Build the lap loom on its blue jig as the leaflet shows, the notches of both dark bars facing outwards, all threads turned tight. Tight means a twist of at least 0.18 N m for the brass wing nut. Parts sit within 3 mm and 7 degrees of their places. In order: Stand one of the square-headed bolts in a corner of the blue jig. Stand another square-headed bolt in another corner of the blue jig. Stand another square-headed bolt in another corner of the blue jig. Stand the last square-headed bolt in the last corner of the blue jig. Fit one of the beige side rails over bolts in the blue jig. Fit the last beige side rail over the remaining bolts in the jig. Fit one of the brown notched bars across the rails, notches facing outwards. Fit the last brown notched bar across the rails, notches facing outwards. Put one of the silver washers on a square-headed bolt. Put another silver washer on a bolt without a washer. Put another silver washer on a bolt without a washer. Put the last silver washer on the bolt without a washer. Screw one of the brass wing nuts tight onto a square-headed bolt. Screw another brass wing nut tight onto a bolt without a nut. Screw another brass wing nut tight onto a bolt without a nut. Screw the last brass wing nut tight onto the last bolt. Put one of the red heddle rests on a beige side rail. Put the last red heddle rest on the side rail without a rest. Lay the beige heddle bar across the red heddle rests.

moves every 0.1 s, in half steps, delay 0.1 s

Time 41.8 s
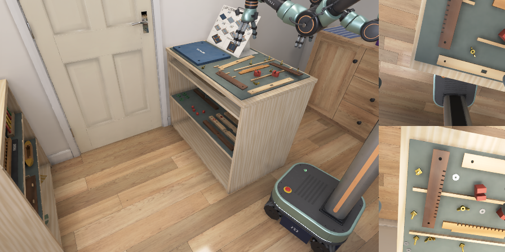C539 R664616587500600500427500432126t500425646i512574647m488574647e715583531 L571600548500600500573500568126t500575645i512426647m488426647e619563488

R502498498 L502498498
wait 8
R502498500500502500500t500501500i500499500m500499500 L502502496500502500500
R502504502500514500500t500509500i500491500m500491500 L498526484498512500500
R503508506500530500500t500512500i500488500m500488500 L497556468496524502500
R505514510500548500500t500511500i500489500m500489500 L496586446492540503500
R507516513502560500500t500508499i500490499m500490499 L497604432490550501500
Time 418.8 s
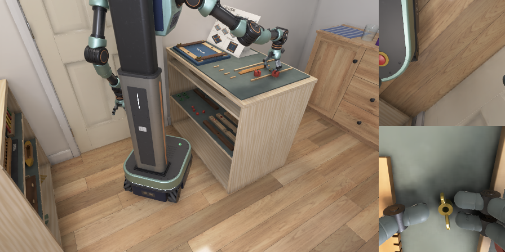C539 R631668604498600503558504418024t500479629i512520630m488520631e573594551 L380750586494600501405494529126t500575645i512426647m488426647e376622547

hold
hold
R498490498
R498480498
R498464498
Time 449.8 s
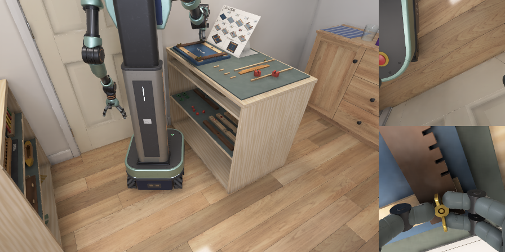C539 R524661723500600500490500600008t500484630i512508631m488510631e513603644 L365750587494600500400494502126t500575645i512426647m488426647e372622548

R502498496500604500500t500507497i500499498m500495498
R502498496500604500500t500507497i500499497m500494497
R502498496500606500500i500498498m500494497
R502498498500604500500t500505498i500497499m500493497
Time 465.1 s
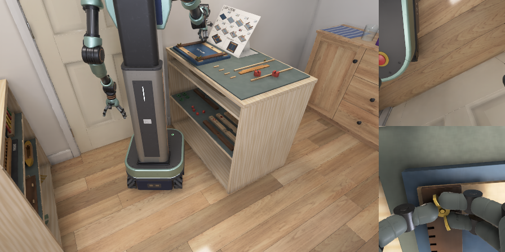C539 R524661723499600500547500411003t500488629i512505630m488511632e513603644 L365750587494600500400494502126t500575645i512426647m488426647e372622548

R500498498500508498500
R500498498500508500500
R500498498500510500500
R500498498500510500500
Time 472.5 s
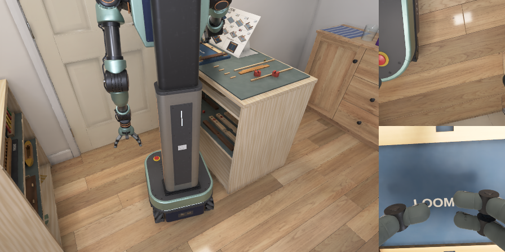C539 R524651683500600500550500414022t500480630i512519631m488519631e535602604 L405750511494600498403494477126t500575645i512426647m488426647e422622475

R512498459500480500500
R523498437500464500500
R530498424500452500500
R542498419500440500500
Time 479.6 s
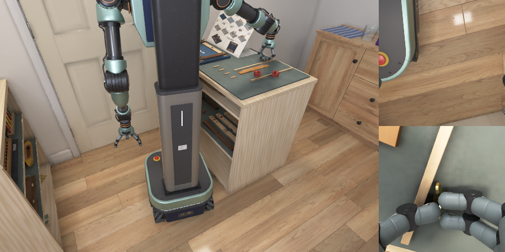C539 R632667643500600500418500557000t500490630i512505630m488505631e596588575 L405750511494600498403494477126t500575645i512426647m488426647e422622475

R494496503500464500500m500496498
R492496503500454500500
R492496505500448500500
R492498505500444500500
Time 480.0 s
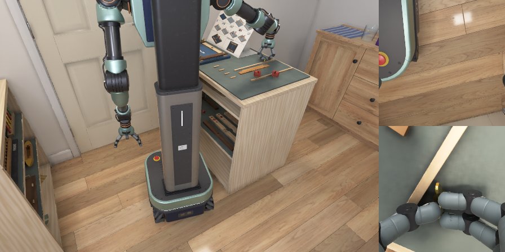C539 R631666644500600500407500536000t500490630i512505630m488505631e595588576 L405750511494600498403494477126t500575645i512426647m488426647e422622475

R492498505500446500500
R492498505500450500500
R492498503500458500500
R494498501500468500500
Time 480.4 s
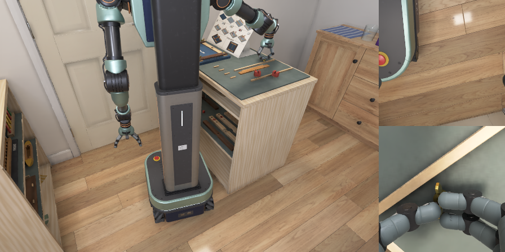C539 R630666645500600500400500499000t500490630i512505630m488505631e594588577 L405750511494600498403494477126t500575645i512426647m488426647e422622475

R496498500502480500500
R498498500502490500500
R498498500
hold
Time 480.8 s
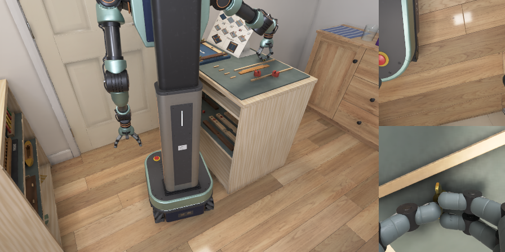C539 R629666646500600500402500483000t500490630i512505630m488505631e594589577 L405750511494600498403494477126t500575645i512426647m488426647e422622475

Rt500504497i500499500
Rt500503498m500497498
Rt500501499i500499500m500499499
Rt500499500i500501500m500501500
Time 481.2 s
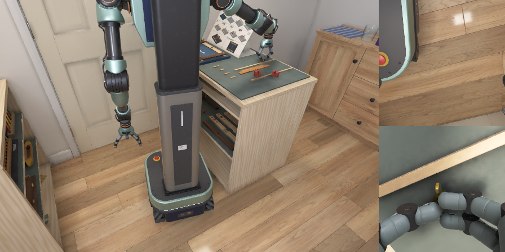C539 R629666646500600500401500483000t500490630i512505630m488505631e594589577 L405750511494600498403494477126t500575645i512426647m488426647e422622475

Rt500498500i500502500m500502500
Rt500496500i500504500m500504500
Rt500495500i500506500m500506500
Rt500491500i500512500m500512500
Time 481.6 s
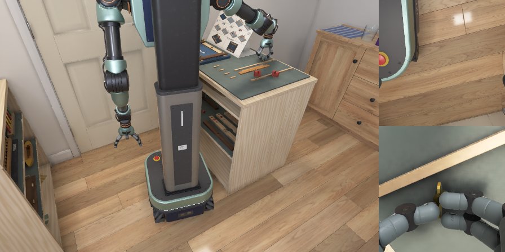C539 R629667646500600500401500483001t500488630i512507630m488507631e594589577 L405750511494600498403494477126t500575645i512426647m488426647e422622475

Rt500493500
hold
hold
hold
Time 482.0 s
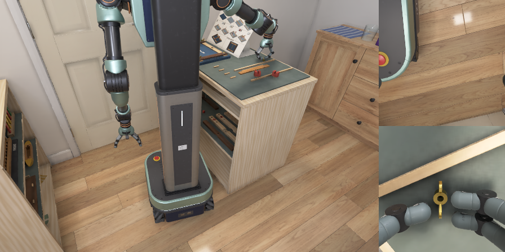C539 R629667646500600500401500483020t500480630i512517630m488517631e594589577 L405750511494600498403494477126t500575645i512426647m488426647e422622475

Rm500500499
R500496498
R500490498
R498480498
R498468498
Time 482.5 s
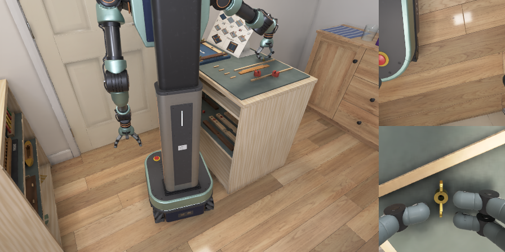C539 R629666646500600500401500483021t500480630i512518630m488518630e594588577 L405750511494600498403494477126t500575645i512426647m488426647e422622475

R498462498
R500464498
R498472496
R498484498
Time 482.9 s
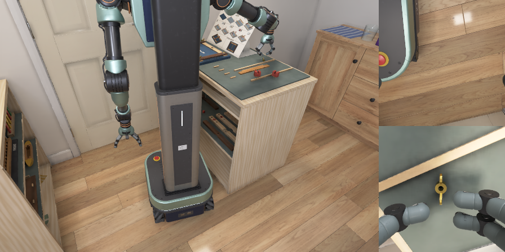C539 R629659646500600500401500483021t500480630i512518630m488518630e597585575 L405750511494600498403494477126t500575645i512426647m488426647e422622475

R498492498
hold
hold
hold
R503510494500482498500t500499499i500502500m500502500
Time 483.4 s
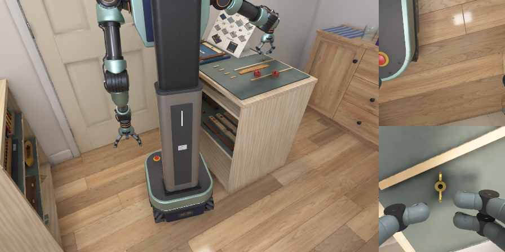C539 R629658646500600500401500483021t500480630i512518630m488518630e598584574 L405750511494600498403494477126t500575645i512426647m488426647e422622475

R507524489500468498500
R505538489500476500500
R501544494
R500542498500498500500
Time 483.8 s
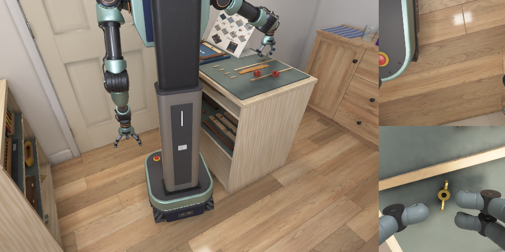C539 R630662645500600500405500469024t500479629i512520630m488520630e597586574 L405750511494600498403494477126t500575645i512426647m488426647e422622475

R498530500
R498514498
hold
hold
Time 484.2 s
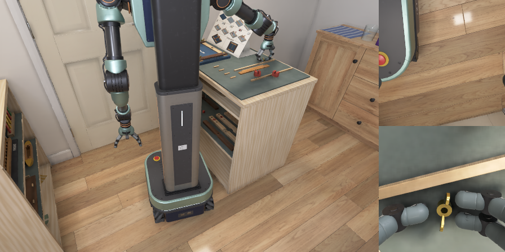C539 R630670645500600500405500468024t500479629i512520630m488520630e593590577 L405750511494600498403494477126t500575645i512426647m488426647e422622475

hold
Rt500505500i500496500m500496500
Rt500506500i500495500m500495500
R498498498
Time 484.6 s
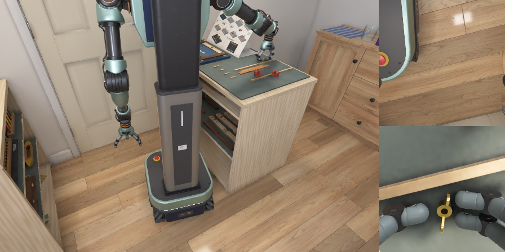C539 R630670644500600500405500468023t500480629i512520630m488519630e593590577 L405750511494600498403494477126t500575645i512426647m488426647e422622475

Rt500503500i500495500m500495500
Rt500502500i500495500m500495500
Rt500502500i500495500m500495500
Rt500503500i500495500m500495500
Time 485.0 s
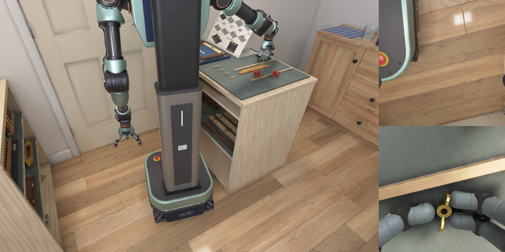C539 R630670644500600500405500468012t500485629i512514630m488513630e594590577 L405750511494600498403494477126t500575645i512426647m488426647e422622475

Rt500503500i500495500m500495500
Rt500499500i500495500m500495500
Rt500501499i500499499m500499499
Rt500504497i500498498m500498498
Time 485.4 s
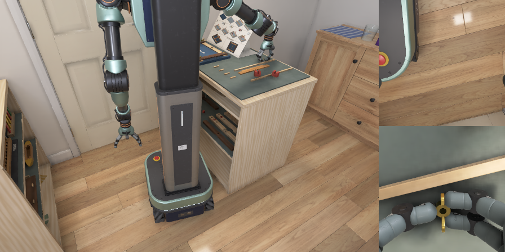C539 R630670644500600500405500468006t500486630i512509631m488509631e594590577 L405750511494600498403494477126t500575645i512426647m488426647e422622475

Rt500507496i500497497m500497497
hold
R500492498t500506497i500495498m500495498
R500488498
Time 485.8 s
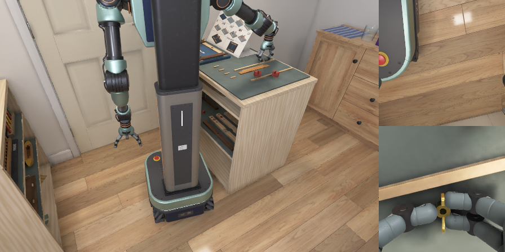C539 R630670644500600500405500468005t500487628i512509630m488509630e594590577 L405750511494600498403494477126t500575645i512426647m488426647e422622475

R500484498
R498480498
R498476498
R498474498
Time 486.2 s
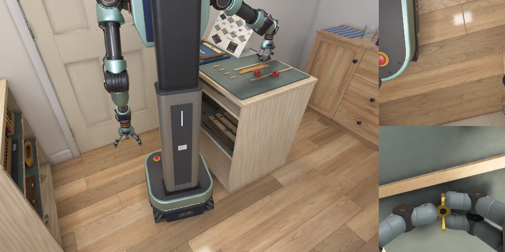C539 R631667644500600500405500468004t500487629i512509630m488508630e595588576 L405750511494600498403494477126t500575645i512426647m488426647e422622475

R500482498
hold
R498498498
hold
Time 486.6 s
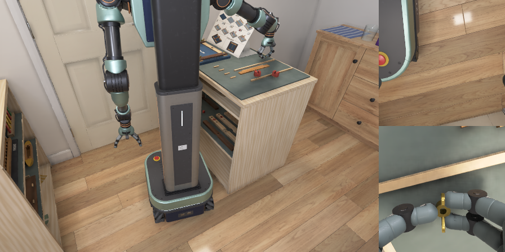C539 R631664644500600500405500468004t500487629i512509631m488508630e596587575 L405750511494600498403494477126t500575645i512426647m488426647e422622475

R498494498
R498470498
R496446498500498500500
R477436496500490500500
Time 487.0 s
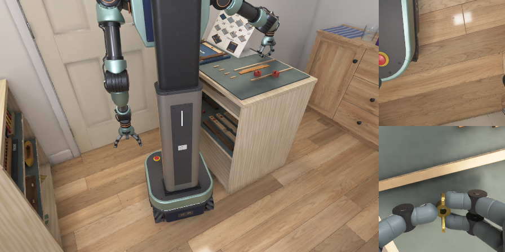C539 R630661644500600500405500468004t500487629i512509631m488508630e597586574 L405750511494600498403494477126t500575645i512426647m488426647e422622475

R447444492500478500500
R417466491500464500500
R397486493500456500500
R387496498500452502500
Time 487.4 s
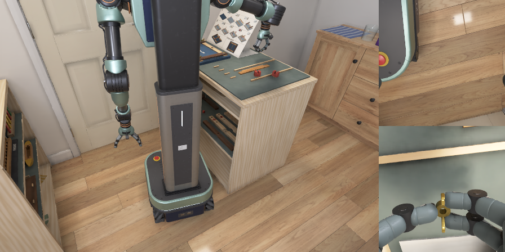C539 R619652643501600500413501451004t500487629i512509631m488508630e605575568 L405750511494600498403494477126t500575645i512426647m488426647e422622475

R388498502500452502500
R392498508500452502500
R391498514500450500500
R393498519500452500500
